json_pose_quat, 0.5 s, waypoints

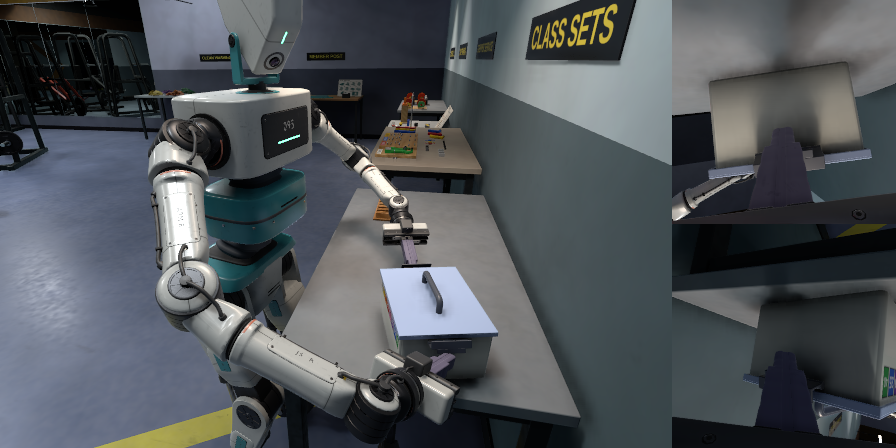R 582 -198 89, 28 89 -36, -96 29 0, 0. L 452 92 90, 41 -84 -35, 90 44 0, 0. Base. Camera 616 -768 606, -38 83 -40, 91 41 -1
{"right": {"position": [0.582, -0.198, 0.089], "rotation": [0.457, -0.490, 0.662, 0.336], "gripper": 0.000}, "left": {"position": [0.452, 0.092, 0.090], "rotation": [0.484, 0.433, 0.698, -0.302], "gripper": 0.000}, "base": [0.000, 0.000, 0.000]}

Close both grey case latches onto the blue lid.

{"right": {"position": [0.583, -0.200, 0.121], "rotation": [0.457, -0.493, 0.656, 0.342]}, "left": {"position": [0.448, 0.097, 0.121], "rotation": [0.488, 0.432, 0.695, -0.305]}}
